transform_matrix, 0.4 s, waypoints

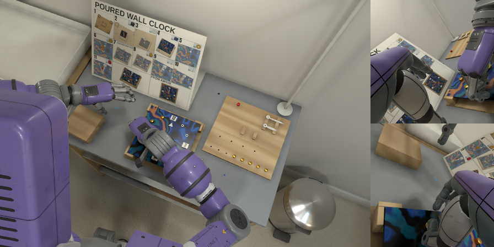R 459 16 34, 8 11 -99, 59 80 14, 9, tips 17 31 103, 17 66 108, 6 43 74, -10 40 66. L 510 99 139, 22 -31 -93, -53 76 -37, 96, tips 15 9 124, 21 -102 125, 4 -102 125, -12 -103 122. Base. Camera 152 -238 1033, 37 11 -92, 28 -96 0
right matrix: -0.805 0.587 0.084 0.459 0.593 0.797 0.113 0.016 -0.001 0.141 -0.990 0.034; gripper: 0.009; thumb: 0.017 0.031 0.103; index: 0.017 0.066 0.108; middle: 0.006 0.043 0.074; ring: -0.010 0.040 0.066
left matrix: -0.821 -0.529 0.216 0.510 -0.571 0.762 -0.306 0.099 -0.002 -0.375 -0.927 0.139; gripper: 0.096; thumb: 0.015 0.009 0.124; index: 0.021 -0.102 0.125; middle: 0.004 -0.102 0.125; ring: -0.012 -0.103 0.122
base: 0.000 0.000 0.000

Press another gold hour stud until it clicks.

right matrix: -0.805 0.588 0.082 0.460 0.593 0.797 0.114 0.018 0.002 0.140 -0.990 0.040; gripper: 0.014; thumb: 0.017 0.026 0.110; index: 0.017 0.065 0.108
left matrix: -0.821 -0.529 0.215 0.512 -0.571 0.761 -0.307 0.100 -0.001 -0.375 -0.927 0.139; thumb: 0.015 0.008 0.124; index: 0.021 -0.102 0.126
